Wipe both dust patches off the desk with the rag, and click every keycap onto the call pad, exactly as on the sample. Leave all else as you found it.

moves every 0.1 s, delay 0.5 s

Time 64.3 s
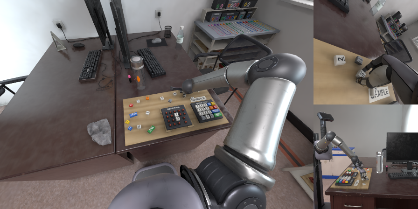C555 R543638369500600500540500592007t512526605i512555606m506537562r491534555e565541303

R489471473500471500500
R486483464500460500500m500500497r500500498
R483493458500453500500
R481497455500450500500e522491469
R480499454500448500500r500501498e509485474
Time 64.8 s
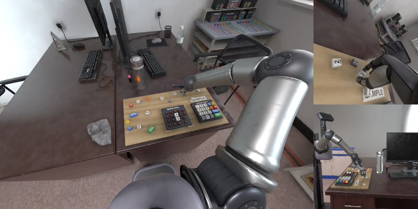C555 R542629368500600500535500594006t512526605i513554605m506537558r491534552e567536299

R480499454500448500500e493478481
R481500454499448500500e479472489
R481499454499448500500e471472495
R481500454499448500500e470477499
R481499454499448500500
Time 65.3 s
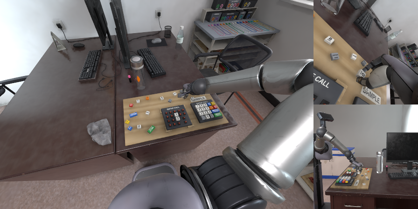C555 R536625353500600500478500597006t512526605i513554606m506537555r491534549e576531286

R481500454499448501500
R481500453499448500500
R481500453499448500500
R482500455499450500500e481494508
R484503461499456500500
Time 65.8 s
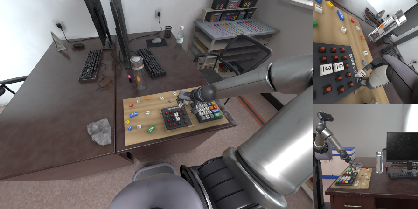C555 R530625336501600501420500560006t512526605i513554606m506537555r491535548e568522283

R487506469499465500500
R492506480499477500500
hold
hold
Rt502509498m500501499r500501500
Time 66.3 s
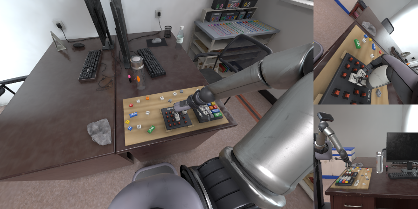C555 R523625319500600501400500497006t512526605i513554606m506537555r491535548e561519286

hold
hold
R498504499500501500500
R498509499
R498512499
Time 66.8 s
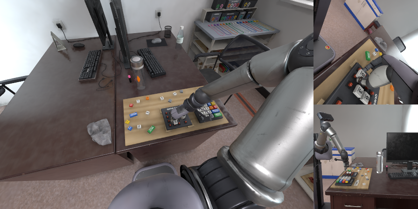C555 R521627314500600500403500478007t513526605i513554606m506537555r491535548e559520288

R499512499
R499508500
hold
hold
hold
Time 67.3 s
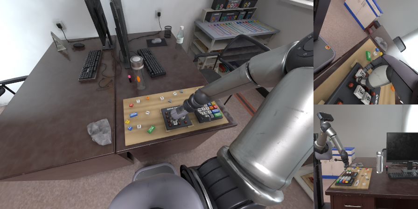C555 R521629314500600500402500478007t514526605i513554606m506538554r491536548e559521289

hold
R499500499500501500500t500505499i501495499
R499500499500502500500t499500500i500500501
R499500499500501500500t500499500i500502500
R499499500t500497500i500502500
R499496500500499500500t501496500i500503499
R499492500t500492499i500507499m500500502r500499502
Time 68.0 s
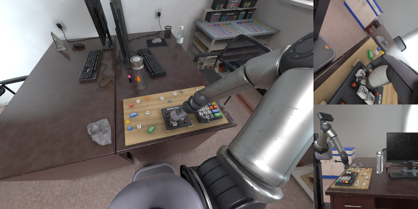C555 R521631314500600500402500478007t514526605i513554606m506538554r491536548e560523291

R500484499t500491499i500508499m500499505r500499504
R498479500t499494500i500506500m499500505r500499505
R489481508m499500505r500499504e486489493
R476487518500501500500m500500504r500499503e480495505
R458494532m500499503r500500502e470503520
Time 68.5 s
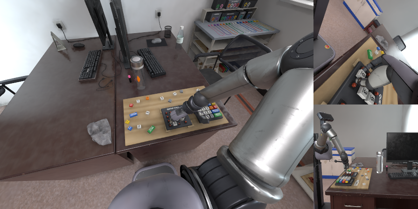C555 R521631314500600500402500479012t513523605i513557606m506538554r491536548e560523291

R443498543500502500500e462510529
R433499551500502500500e454515534
R428500554500503500500e449519533
R426500555501503501500e445523531
R425501555501503501500
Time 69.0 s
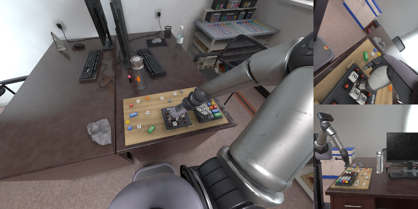C555 R517624317500600500402500479024t513514605i513565605m505537561r491534554e555519290

R425507555501503501500
R426515554
R435524546500503501500
R448528537
R466523523
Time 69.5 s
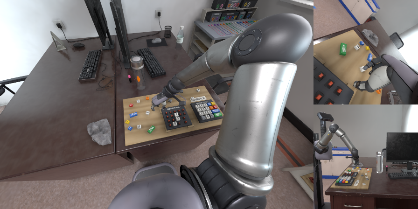C555 R495624334501600499402501482023t513514605i513565605m505536562r491534555e539524299

hold
hold
hold
R500500500501500500500
hold
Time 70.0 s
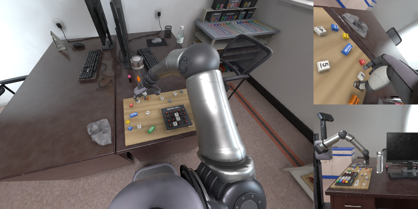C555 R468631354500600499401500485023t513514605i513565605m505536562r491534555e517543310

R500501499t500506500i500496500
R500506499i500495500
R500512499500499500500t500506500i500495500
R500512499t500506500i500495500
Rt500506500i500495500
Rt500505500i500495500
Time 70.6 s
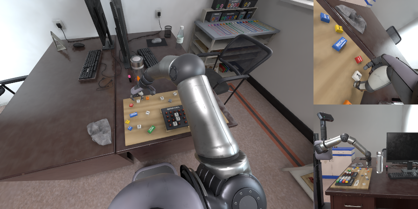C555 R465634356500600500401500485023t513515605i513564605m505536562r491534555e516546311

Rt500506500i500495500
Rt499506500i500495500
Rt500505498i500496499
Rt501508497i501492497m500500498r500500498
R499498499m500500497
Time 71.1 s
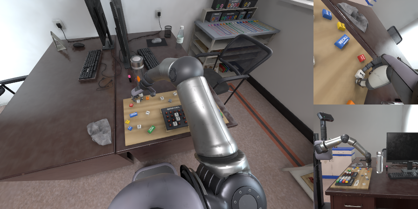C555 R465637356500600500401500485009t513524605i513557605m505536562r491534555e516548312

R499487499t501509498i501490498r500500498
R500474499500501500500i501491498m500500497r500500498
R504464496501507500500r500500498e503468486
R509462492500516500500
R516471486500529500500t501510497m500500497r500500498
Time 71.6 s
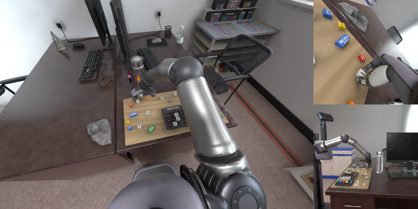C555 R465637356500600500401500485006t513527605i513555605m505536561r491534554e516548312

R522482482500540500500
R526492479500548500500
R528497477500551500500m500501498r500501498
R529500476500552499500
R529501474499552499500
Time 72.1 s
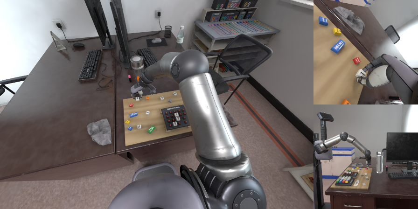C555 R466628355500600500400500493006t513526605i513554605m505537558r491534552e518537307

R530500474499552498500
R530499475499552499500e553513503
R530498476500552499500e533509501
R529498477501552499500e515504500
R528499478501552499500e499499499
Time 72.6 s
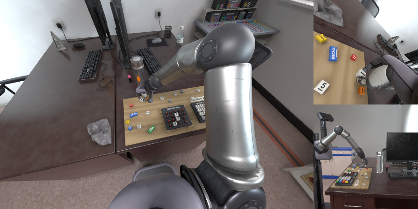C555 R476625348499600501416499554006t513527605i512555606m505537554r491535549e535526302

R528499478501553499500e490496500
R528499478501553499500
R528499477501553499500
R529500477500552499500
R528499477500552499500
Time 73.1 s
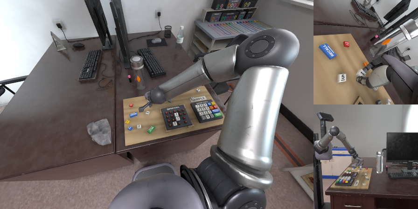C555 R487625339500600499469501595006t513527605i512555606m505538554r491535549e548529302

R528499477500552499500
R528499476500552499500
R528499477500553499500
R527500477500551499500
R523503480500545499500
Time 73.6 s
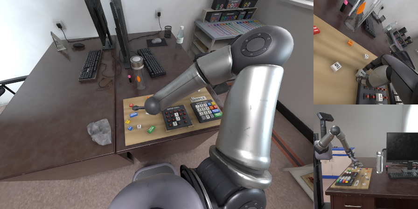C555 R497625331500600500531500595006t513527605i512555606m505538554r491535549e543528302

R519506484500536499500
R512506490500523499500
R506504494
R502501497500505500500
hold
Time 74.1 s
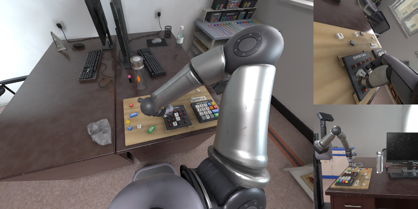C555 R508625323500600500585500553006t513527605i512555606m505538554r491535549e541528303

hold
hold
R498504499
R497509499
R497512499
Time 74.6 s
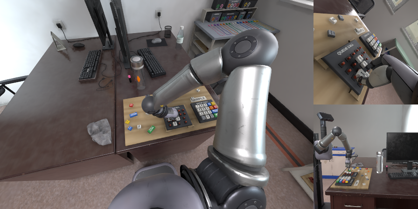C555 R513627319500600500597500523006t513527605i512555606m505538554r491535549e541530304

R498512499
R499508499
hold
hold
hold
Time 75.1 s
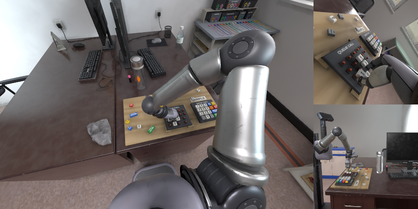C555 R513629319500600500597500522006t513527605i512555606m505538554r491535549e540531305

R499500500
hold
Rt500507498i501493498
Rt500502500i500498500
R499499499501501500500t500499500i500501500
Rt500498500i500502500
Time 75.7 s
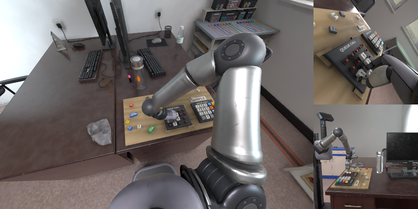C555 R513631318500600500597500522006t513527605i512555606m505538554r491535549e539532306

R499498499500500500500t500497500i500503500
R500496500500499500500t500496500i500504500
R500492500t500489500i500508500m500500503r500499503
R500485499500500498500t500491499i500506499m500500505r500499505
R499479501501500497500m500500505
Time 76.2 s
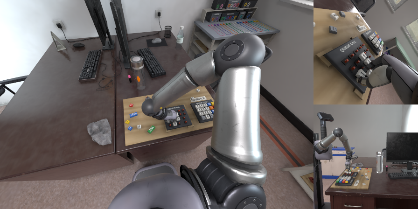C555 R513631318500600500598500522009t513525605i512556606m505538554r491535549e539532306

R502481512501498496500i500501500m500500505r500500504
R506487527501495495500m500499504
R512494549501491495500
R517498567502488494500i500499500
R521499580502487494500
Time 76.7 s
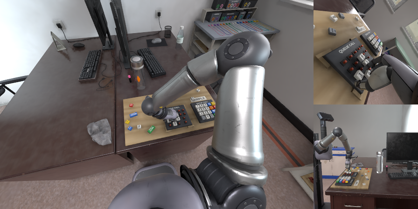C555 R513627319501600500597499522023t512515604i512564605m505537558r491534553e539530305

R523501585503486494500
R524507587503485495500
R524515586503485495500
R521523575503486495500
R517527560503489495500
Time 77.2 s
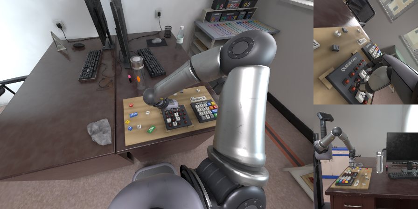C555 R517624337508600502594492533023t512514604i512564605m505536562r491534555e541532305

R510522538503492496500
hold
R501506507
hold
hold
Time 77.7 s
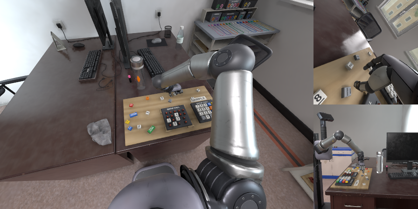C555 R526630367513599506586485548023t512514604i512564605m505536562r491534555e540542312

hold
R498505499t500504500i500495500
R497511498500501500500
R497512498t500504500i500495500
Rt500504500i500494500
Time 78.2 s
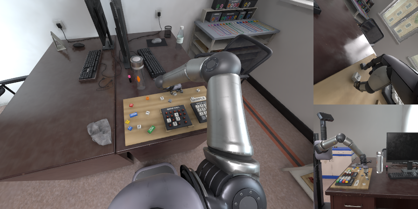C555 R527634373515598509584483551023t512514604i512564605m505536562r491534555e539545313

Ri500494500
R499501499t500503500i500494500
R500501499t500503500i500494500
Rt500504500i501494500
Rt500504500i501494500
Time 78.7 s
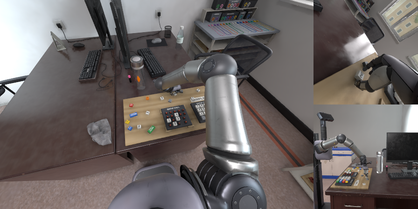C555 R527637372515598509584483551015t512519604i512558606m505536562r491534555e538548314

R500499499t500501500i500497499
R500488499t501505499i501493498m500500499r500500499
R500476498500501500500t501507498i501492497m500500497r500500497
R498464492500507500500t501509498i502492497
R497461484500516500500m500500497
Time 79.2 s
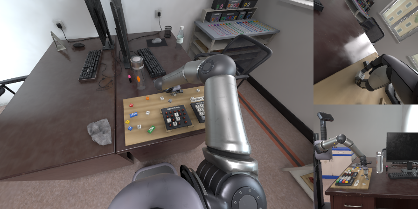C555 R526637373515599509584483551009t512521604i513551606m505536562r491534555e538548315

R495470472500528500500m500500497r500500498
R494483463500539499500i500493498r500500498
R492493456500546499500
R492497453500549499500m500500497r500500498
R492499451500550500500
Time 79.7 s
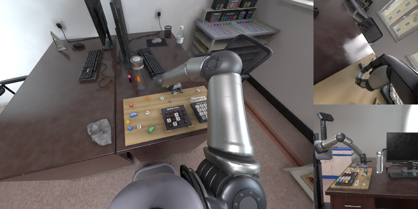C555 R526629371515599508587483546008t513522604i514549605m505536559r491534552e539543312

R492499451500551500500
R493499451499551500500m500501499r500501499
R493499452499551500500
R493499452499551500500
R493499451499551500500
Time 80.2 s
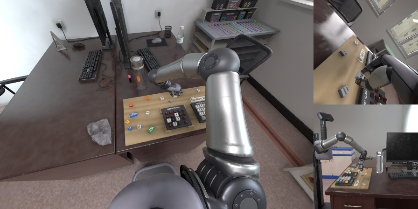C555 R525625357517598500598483498008t513522604i513550606m505537556r491534550e536542312

R493499451499551500500
R494500452500550500500
R495503458500544500500
R495505466500535500500
R496505478499523500500
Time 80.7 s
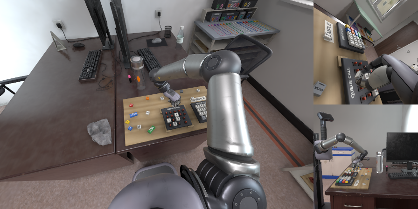C555 R522625336512599488572483432009t513522604i513550606m506538554r491535549e540544313

R497504488
hold
hold
hold
hold
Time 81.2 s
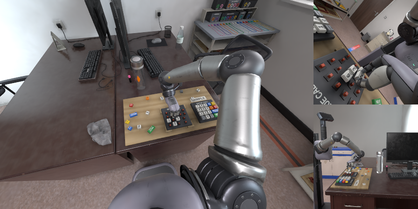C555 R520626321505599484526483405009t513522604i513550606m506538554r491535549e551543310

R500501498498501499500
R501502498496502499500
R501504498495502499500
R500505499495501499500
R499507499496500499500
R499508499
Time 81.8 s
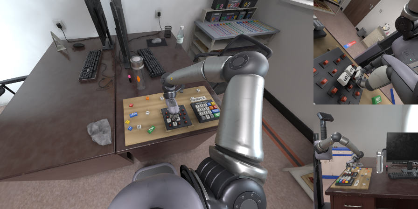C555 R519627320504598482522482404009t513522604i513550606m506538554r491535549e552543310

hold
hold
hold
R499500499
hold
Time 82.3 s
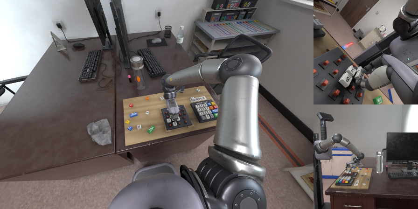C555 R520629320505597477520476405009t513522604i513550606m506538554r491535549e550546312

hold
R499500499500501500500t500504499i501496499
Rt500499500i500499500
R499499499t500498500i500502500e505504500
Rt500498500i499503500e506505500
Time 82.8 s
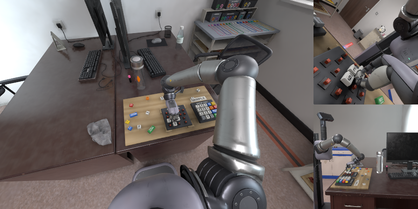C555 R520630320505597476520476405009t513522604i513550606m506538554r491535549e550547312

R500496499t500497500i499504500
R500492499
R499485500t500501500i499504500
R499479501t500503500i499504500
R499482501i500505500m500500502r500499502
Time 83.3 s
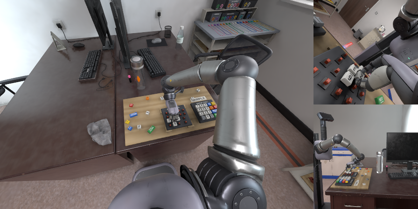C555 R520630320505597476520476405011t512520604i513550605m506538554r491535549e551548312

R499488500i500503500r500499504
Rt500501500m500498504r500499505
Rm500500503r500500504
Rm500500502r500500503
Rm500500502
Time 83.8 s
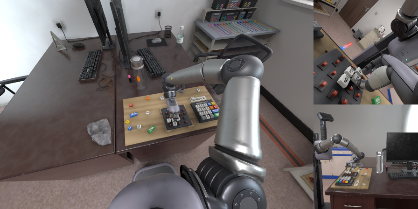C555 R520625320505597476520476405013t512520604i512556605m506538555r492535549e553545311

R498499499501498500500t500496500i500504500m500500502
R491499498502492500500t500493500i500507500
R482499496504484501500t500494500m500500502
R469500494505473502500i500503500m500500502
R458500492506464502500
R451500490506457503500
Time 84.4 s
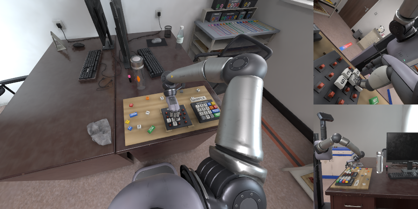C555 R520624320505597476520476405013t513521604i513558605m506537559r492534555e553545311

R447500489505454504500
R447500488505453505500
R447500488504453505500
R447500489504453506500
R447502489503453506500
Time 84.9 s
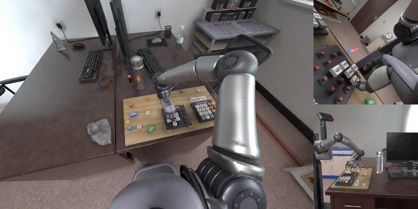C555 R512624319508598482541480411023t512515604i513564605m506537562r492534555e545543312

R447508489502453506500
R449516489501454506500
R456524491501459506500
R465528493500467507500
R478522495500479505500
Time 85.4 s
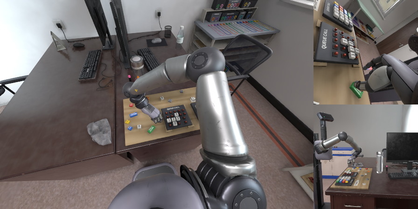C555 R491624315509599496589490456023t512515604i513564605m506537562r492534555e521541310

R488513497
hold
hold
hold
hold
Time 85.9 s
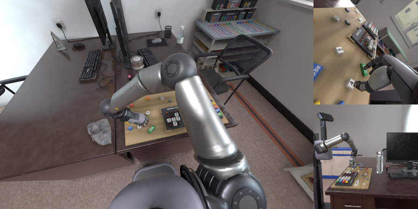C555 R473631312502600500600498510023t512515604i513564605m506537562r492534555e508545308

hold
hold
R501499500
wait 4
R500507499500499500500t500506500i500494500
R500514499
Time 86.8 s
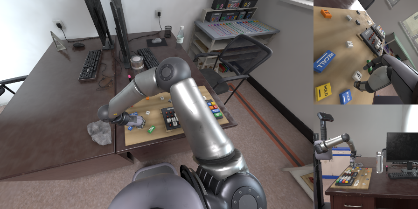C555 R472634312500600500599500516023t512515604i513564605m506537562r492534555e507546308

R500514499i500494500
Rt500504500i500494500
Rt500504500i500494500
Rt500504500i500494500
Rt500504500i501494500
R500498499t500501499i500497499
